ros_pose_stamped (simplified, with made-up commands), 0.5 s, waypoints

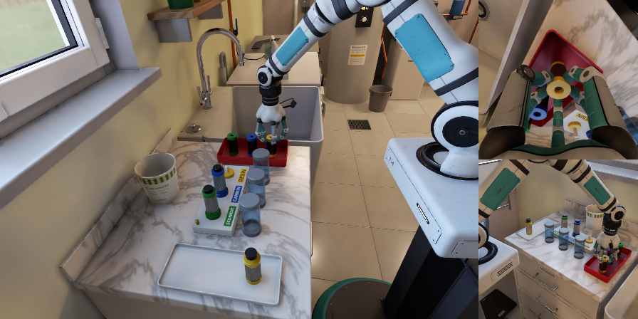R 485 -353 84, 0 0 -100, 41 91 0, 33, tips 0 -25 145, 24 -7 146, 15 20 146, -14 19 145, -22 -7 146. Base. Camera 479 557 650, 12 -80 -59, -99 -9 -8
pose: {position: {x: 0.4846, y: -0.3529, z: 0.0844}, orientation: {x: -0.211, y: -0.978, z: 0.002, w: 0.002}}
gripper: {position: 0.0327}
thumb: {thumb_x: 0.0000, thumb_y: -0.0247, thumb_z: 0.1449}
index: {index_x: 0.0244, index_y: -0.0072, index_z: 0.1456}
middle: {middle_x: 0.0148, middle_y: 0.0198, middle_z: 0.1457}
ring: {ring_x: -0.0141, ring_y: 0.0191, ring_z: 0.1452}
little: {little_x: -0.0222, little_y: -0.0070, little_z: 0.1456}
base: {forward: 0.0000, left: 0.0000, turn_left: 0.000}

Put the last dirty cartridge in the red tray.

pose: {position: {x: 0.4846, y: -0.3529, z: 0.0844}, orientation: {x: -0.211, y: -0.978, z: 0.001, w: 0.002}}
gripper: {position: 0.0371}
thumb: {thumb_x: 0.0000, thumb_y: -0.0279, thumb_z: 0.1444}
index: {index_x: 0.0274, index_y: -0.0083, index_z: 0.1455}
middle: {middle_x: 0.0165, middle_y: 0.0223, middle_z: 0.1456}
ring: {ring_x: -0.0159, ring_y: 0.0215, ring_z: 0.1451}
little: {little_x: -0.0251, little_y: -0.0082, little_z: 0.1455}
base: {forward: 0.0001, left: -0.0001, turn_left: 0.000}
